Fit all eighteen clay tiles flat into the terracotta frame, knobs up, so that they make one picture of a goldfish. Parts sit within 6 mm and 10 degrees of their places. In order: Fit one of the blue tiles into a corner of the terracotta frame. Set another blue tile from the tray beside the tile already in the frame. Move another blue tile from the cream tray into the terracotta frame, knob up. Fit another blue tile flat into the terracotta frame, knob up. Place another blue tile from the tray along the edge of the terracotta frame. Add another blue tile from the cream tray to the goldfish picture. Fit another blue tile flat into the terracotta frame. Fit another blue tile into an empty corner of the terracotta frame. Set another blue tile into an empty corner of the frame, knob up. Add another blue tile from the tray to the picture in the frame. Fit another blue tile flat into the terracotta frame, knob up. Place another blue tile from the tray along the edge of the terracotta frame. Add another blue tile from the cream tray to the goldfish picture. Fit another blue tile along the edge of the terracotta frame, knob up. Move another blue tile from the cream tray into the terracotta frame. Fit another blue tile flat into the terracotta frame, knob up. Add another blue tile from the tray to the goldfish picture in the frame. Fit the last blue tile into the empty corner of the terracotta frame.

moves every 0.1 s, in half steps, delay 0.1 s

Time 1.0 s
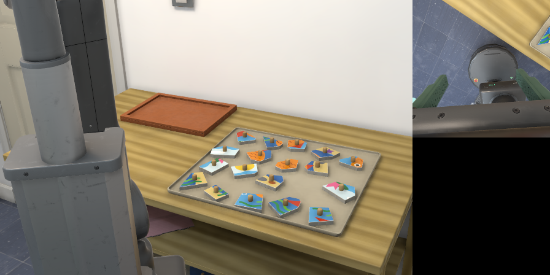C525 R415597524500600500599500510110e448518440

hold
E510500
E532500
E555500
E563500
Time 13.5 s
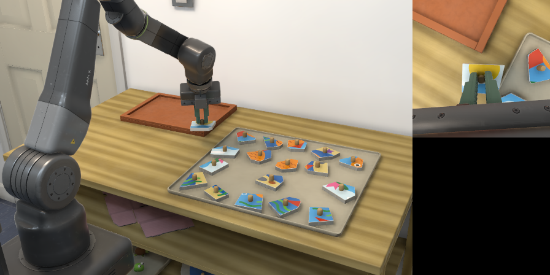C525 R486650596499594533600500502011e436534526

R456498600503514500500
R456498600500512500500
R456498600500512500500
R456498600502512499500
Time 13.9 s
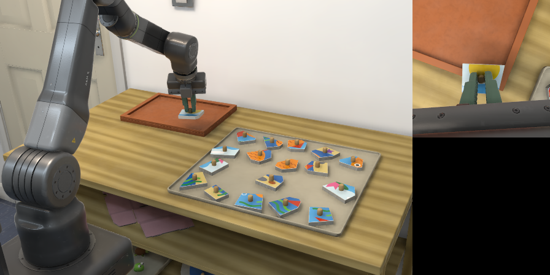C525 R477650618503594533600500492011e432539538

R456498600503512500500
R456498600501514502500
R457498601500514500500
R457498601502512499500
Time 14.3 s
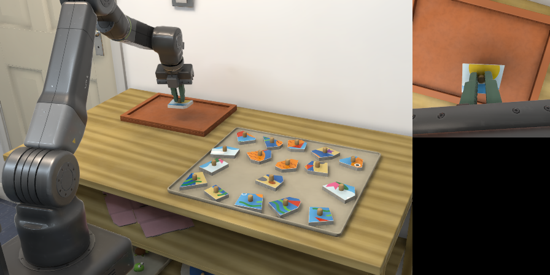C525 R467650640506594533598500483011e427548550

R456498600502512499500
R457498599503512500500
R459500595503512500500
R463506584500512500500
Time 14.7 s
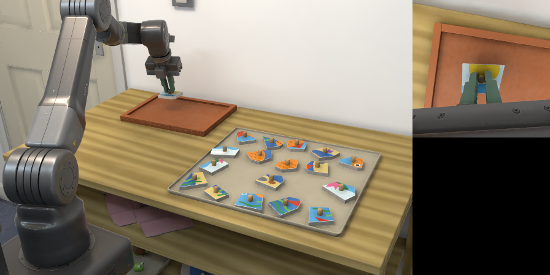C525 R457650663509594532596499473011e421560563

R471516568500512500500
R478526550503510500500
R489524529503506500500
R494516512500504500500
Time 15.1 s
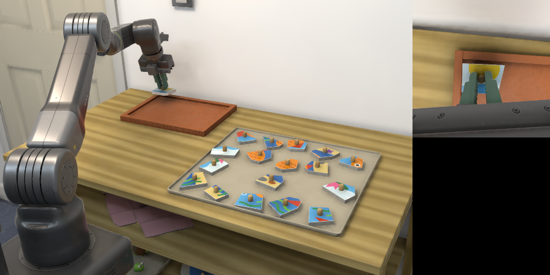C525 R451654678512594531594499465011e417576574

R498508501500502500500
hold
hold
hold
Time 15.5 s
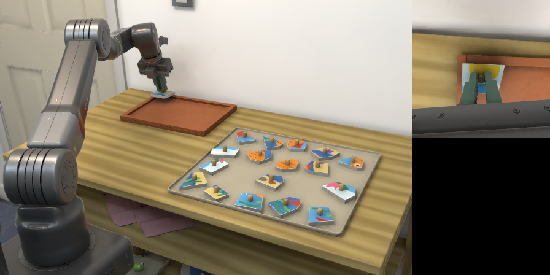C525 R450657680513594531593499463011e417579575

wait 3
R502498496
hold
R502496496
hold
hold
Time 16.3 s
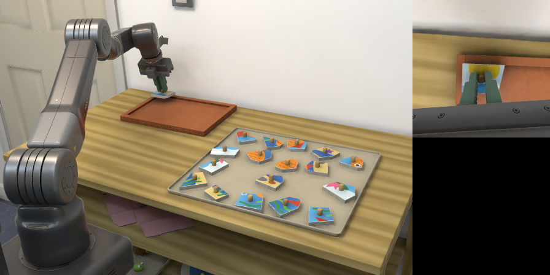C525 R450656680513594531593499463011e417579575

R504500495
R504502492
R502504493
R500504497
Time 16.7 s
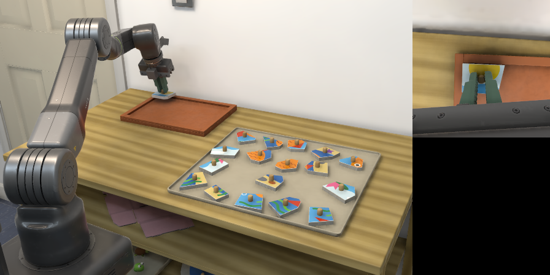C525 R451657679513594531593499463011e417579575

R500508497
R500512497
R500514497
R500512500
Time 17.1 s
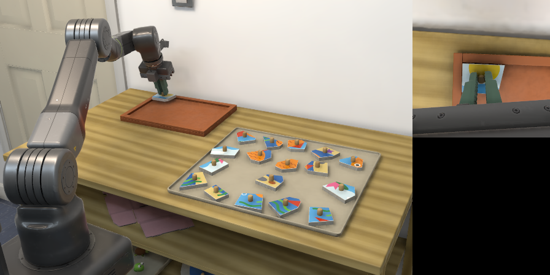C525 R451660679513594531593499463011e417579575

hold
hold
hold
R500498497503500500517
hold
